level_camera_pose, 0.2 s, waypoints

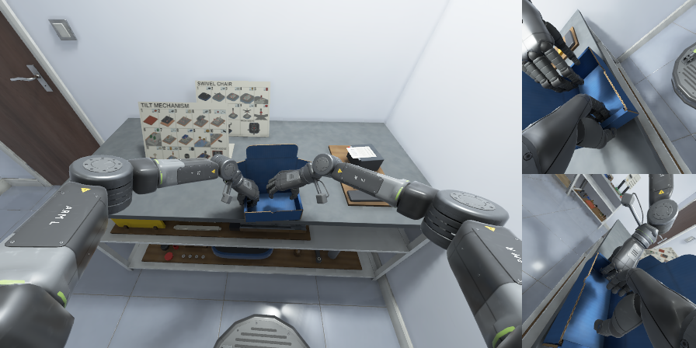R 79 588 455, -9 98 18, -99 -10 6, 61, tips 16 9 125, 21 85 126, 4 85 125, -13 86 122, -27 88 109. L -65 642 455, -24 97 7, -97 -23 -8, 4, tips 16 -42 124, 21 -61 123, 4 -62 124, -12 -62 120, -27 -62 109. Base. Head 4 45. Camera 1440, 0 72 70, 100 0 0
R520647364491598518401490506061t500500500i500500500m500500500r500500500l500500500 L484660364476597507403477492004t500500500i500500500m500500500r500500500l500500500 B500500500 E500500

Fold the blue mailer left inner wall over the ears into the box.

R516639356455586525419449530061l499500500 L484661366475597507403476493000t504469484i499511497m500503499r500502499
